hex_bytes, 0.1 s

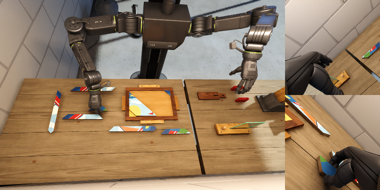R -197 804 341, 0 100 0, 4 0 -100, 24, tips 12 21 104, 20 57 105, 5 58 105, -8 33 52, -17 33 47. L 455 514 363, 0 100 0, -1 0 100, 81, tips 13 10 103, 18 -89 104, 3 -90 105, -11 -90 102, -24 -88 86. Base. Camera 826, 6 87 48, 100 -7 0

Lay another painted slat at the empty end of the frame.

8DA7D278E7F47F986DE3E800800800800800800800800800800800800800800800800800800800800800000800800800800800800800800800800800800800800800800800800
